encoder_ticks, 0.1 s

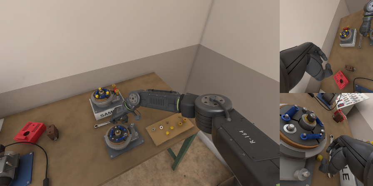R joints 75 8 -102 62 112 -42 -54, 529 92 29, 5 1 -100, -7 100 0, 12, tips 14 22 90, 14 56 92, 5 36 62, -8 34 56, -18 33 50. L joints 107 94 -77 109 100 -81 -1, 419 432 366, 0 0 -100, -95 31 0, 4, tips 15 -27 91, 15 -51 91, 6 -36 63, -8 -34 55, -18 -33 50. Torso joints 732. Base. Camera 136 0 608, 73 -2 -68, -3 -100 0
2897,2134,891,2755,3318,1568,1432,12,14,22,90,14,56,92,5,36,62,-8,34,56,-18,33,50,3263,3115,1171,3283,3182,1125,2039,4,15,-27,91,15,-51,91,6,-36,63,-8,-34,55,-18,-33,50,732,0,0,2048

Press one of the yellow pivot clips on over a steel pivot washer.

2895,2132,890,2752,3317,1570,1430,12,14,22,90,14,56,92,5,36,63,-8,34,56,-18,33,49,3263,3115,1171,3282,3182,1125,2039,4,15,-28,91,15,-51,91,6,-36,62,-8,-34,55,-17,-33,49,732,0,0,2048
